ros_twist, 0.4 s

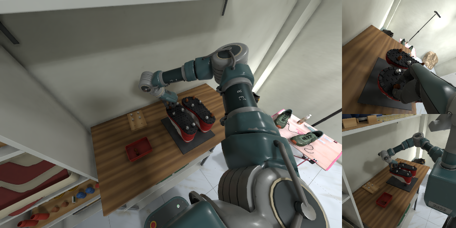R 537 -277 194, -1 -1 -100, -25 -97 1, 4, tips 16 33 124, 16 59 125, 6 45 63, -10 42 56, -22 42 51. Base. Head -30 49. Camera 123 -43 678, 56 -33 -76, -50 -87 0

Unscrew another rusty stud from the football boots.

twist: {linear: {x: 0.001, y: -0.002, z: -0.001}, angular: {x: 0.01, y: 0.01, z: 1.96}}
gripper: {position: 0.000}
thumb: {thumb_x: 0.000, thumb_y: 0.000, thumb_z: 0.000}
index: {index_x: 0.000, index_y: 0.000, index_z: 0.000}
middle: {middle_x: 0.000, middle_y: 0.000, middle_z: 0.000}
ring: {ring_x: 0.000, ring_y: 0.000, ring_z: 0.000}
little: {little_x: 0.000, little_y: 0.000, little_z: 0.000}
cmd_vel: {linear: {x: 0.000, y: 0.000}, angular: {z: 0.002}}
head: {pan: 0.00, tilt: 0.00}
